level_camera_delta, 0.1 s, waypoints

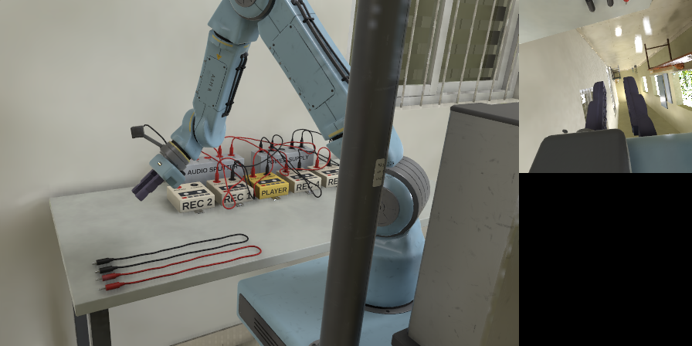R -238 356 859, -67 64 -38, 48 -2 -88, 20. Base. Camera 519, 2 33 94, 100 -5 0

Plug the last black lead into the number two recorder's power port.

R487532488501499499500 B500501500
